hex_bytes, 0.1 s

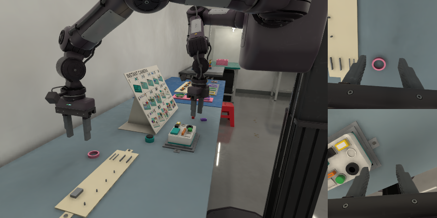R 155 290 866, 0 100 0, 64 0 77, 46. L -264 283 591, 0 100 1, -95 0 30, 56. Base. Camera 391, 1 31 95, 100 -3 0

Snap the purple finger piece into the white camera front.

8538D280B8037FE8E29468008008008008008007EA800800800
